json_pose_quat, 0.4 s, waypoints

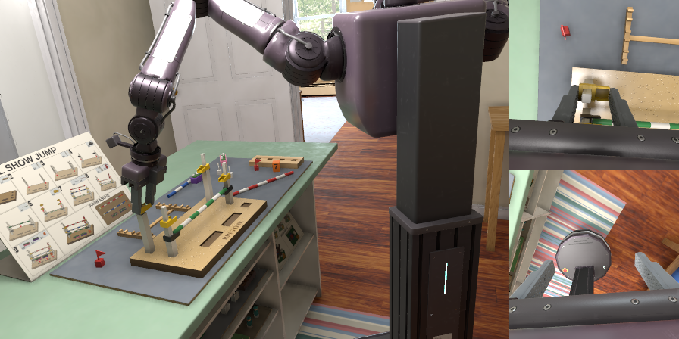R 420 -135 1099, 0 0 -100, 0 -100 0, 110. L 65 646 978, 17 25 -95, 83 -55 0, 40. Base. Camera -910 471 1379, 93 -10 -34, -15 -98 -11
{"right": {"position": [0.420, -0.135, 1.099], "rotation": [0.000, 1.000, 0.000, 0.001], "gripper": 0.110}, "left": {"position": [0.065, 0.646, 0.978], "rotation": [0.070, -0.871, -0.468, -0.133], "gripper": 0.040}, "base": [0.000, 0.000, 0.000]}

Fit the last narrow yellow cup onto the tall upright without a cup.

{"right": {"position": [0.420, -0.136, 1.099]}, "left": {"position": [0.064, 0.645, 0.972], "rotation": [0.071, -0.871, -0.468, -0.133], "gripper": 0.030}}
